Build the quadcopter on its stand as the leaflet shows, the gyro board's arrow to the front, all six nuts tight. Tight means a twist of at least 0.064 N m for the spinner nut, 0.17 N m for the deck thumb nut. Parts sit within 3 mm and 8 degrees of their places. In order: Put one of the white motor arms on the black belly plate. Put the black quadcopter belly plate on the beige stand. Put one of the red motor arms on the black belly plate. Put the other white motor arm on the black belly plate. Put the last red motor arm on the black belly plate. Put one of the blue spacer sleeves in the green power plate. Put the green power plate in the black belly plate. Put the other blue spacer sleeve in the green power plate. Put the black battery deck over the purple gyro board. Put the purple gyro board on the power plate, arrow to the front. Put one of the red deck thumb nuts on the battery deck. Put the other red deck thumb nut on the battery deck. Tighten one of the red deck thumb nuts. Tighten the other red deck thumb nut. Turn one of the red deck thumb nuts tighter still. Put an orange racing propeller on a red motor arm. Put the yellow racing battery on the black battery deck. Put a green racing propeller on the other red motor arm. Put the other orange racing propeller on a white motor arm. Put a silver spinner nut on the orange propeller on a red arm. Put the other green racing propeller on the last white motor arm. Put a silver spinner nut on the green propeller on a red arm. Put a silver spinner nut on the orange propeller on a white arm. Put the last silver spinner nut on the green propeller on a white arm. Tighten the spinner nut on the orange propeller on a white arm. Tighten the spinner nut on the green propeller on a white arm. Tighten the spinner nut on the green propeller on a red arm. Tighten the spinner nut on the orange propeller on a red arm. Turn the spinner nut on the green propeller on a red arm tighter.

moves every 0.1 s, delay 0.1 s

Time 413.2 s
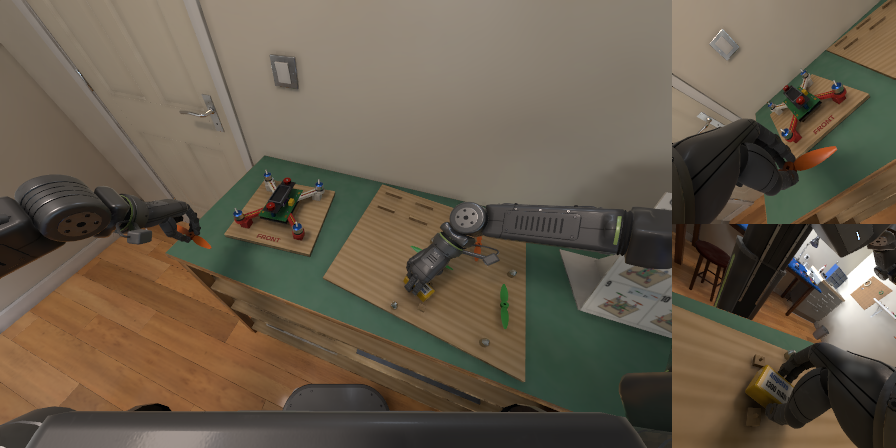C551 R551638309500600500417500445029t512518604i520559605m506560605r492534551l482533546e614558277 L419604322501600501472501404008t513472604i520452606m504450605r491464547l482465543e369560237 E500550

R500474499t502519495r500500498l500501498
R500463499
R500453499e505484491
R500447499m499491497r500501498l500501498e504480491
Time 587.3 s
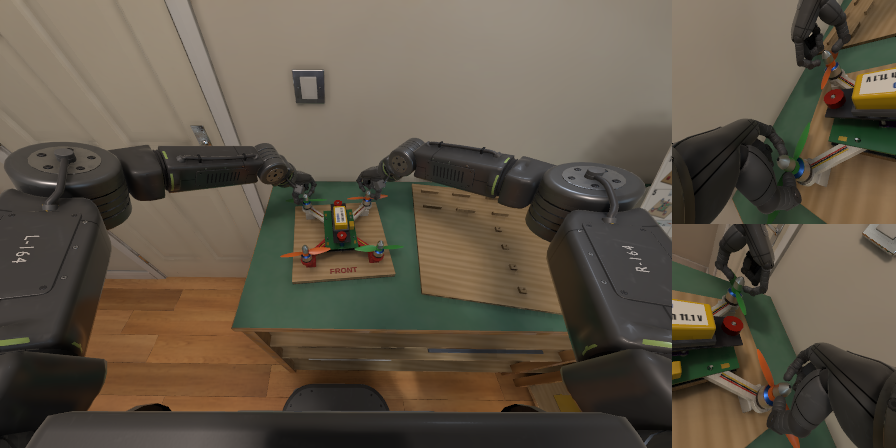C551 R524625377502600499427502568012t514522590i515557592m506536561r492533554l482533549e582564302 L475625373499600498464498407012t514478591i518444592m505464556r492467550l482467545e415555303 E500550

R498499499501454502500l500500501 L500497500502434500500i497499500m500500505l500500501
R498499497501473503500 L500498499502432501500i497500499m500500504r500500502l500500501e543503514
Rm500500501 L501499498501432501500m500500503e557497515
L501499496500433501500r500500502l500500501e566492513
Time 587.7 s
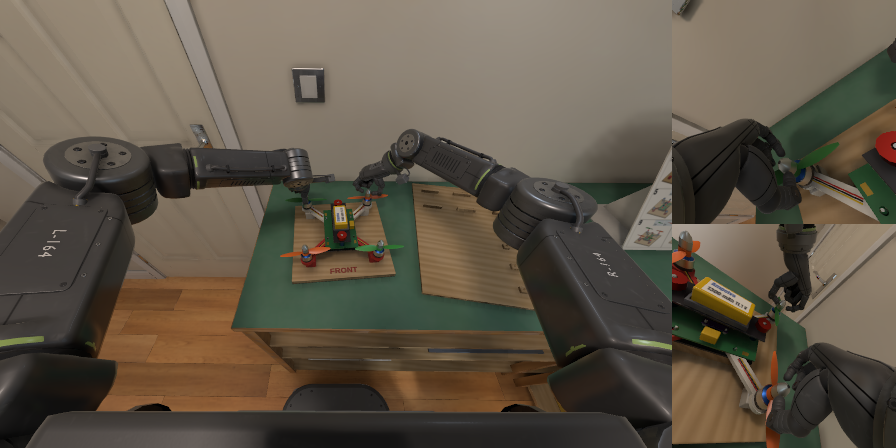C551 R523625376500600500406500534012t514522591i515557592m506536562r491533555l482533550e576570303 L475625373501600499540499409012t514478591i515443592m505464561r492467553l481467546e428555306 E500550

L502497496500448501500r500500502l501500501e557494509
L501497497500470502500l501500501e536498504
Ll500500501
Lr500499501l500500501
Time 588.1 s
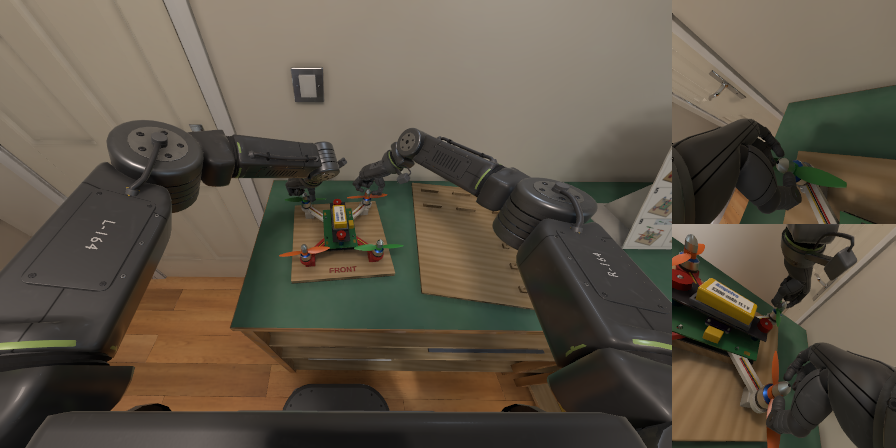C551 R523624376499600500406499534012t514522591i515557592m506536562r491533555l482533550e576570304 L475624372500600500577500436012t514478591i514443591m505464562r492467555l482467548e441552308 E500550

L499500498500499500500l500500501
L500500498l500500501
Ll500500501
hold
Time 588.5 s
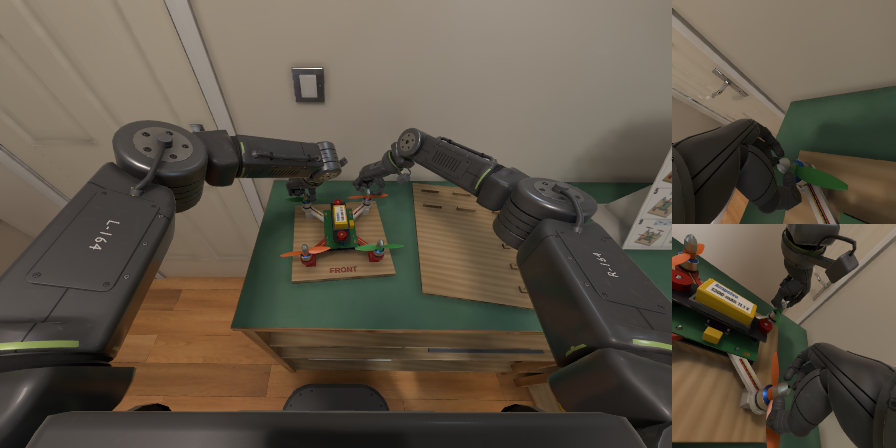C551 R523624376500600500406500534012t514522591i515557592m506536562r491533555l482533550e576570304 L475624372500600500577500436012t514478591i514443591m505464562r492466555l482467549e441552309 E500550

hold
R500499499t500504500i500496500 Ll501500501
R500499499500501499500t500505500i500495500
Ri500495500
R499499499500502499500i501495500
